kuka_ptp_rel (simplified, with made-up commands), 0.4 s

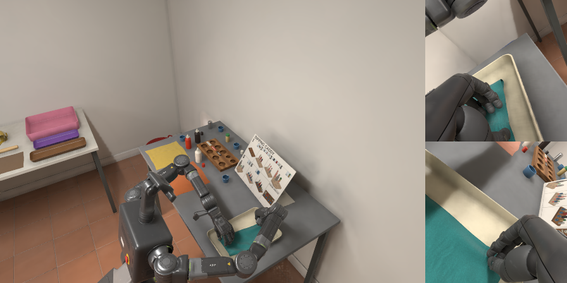R joints 98 27 -70 56 108 -84 -62, 639 -142 33, 0 -2 -100, 0 100 -2, 0, tips 14 44 123, 21 55 126, 4 53 126, -12 49 122, -28 50 110. L joints 111 19 -98 111 81 -38 18, 414 -125 23, 2 -16 -99, -17 97 -16, 32, tips 15 -23 124, 21 -69 126, 4 -69 125, -13 -70 121, -27 -71 109. Torso joints 136. Base. Camera -29 -863 1281, 39 72 -58, 87 -49 -2

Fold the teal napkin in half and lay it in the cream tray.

R: SET_thumb({thumb_x 0.5, thumb_y 8.8, thumb_z -3.8})
R: SET_index({index_x -0.2, index_y -4.7, index_z -2.6})
R: SET_middle({middle_x 0.5, middle_y -2.2, middle_z -1.6})
R: SET_ring({ring_x 0.0, ring_y 2.5, ring_z 0.1})
R: SET_little({little_x -0.1, little_y 3.4, little_z 0.1})
L: PTP_REL {A1 0.12, A2 1.08, A3 0.22, A4 0.65, A5 0.68, A6 -0.19, A7 -0.78}
L: GRIP(33.7)
L: SET_thumb({thumb_x -0.5, thumb_y -2.3, thumb_z 0.5})
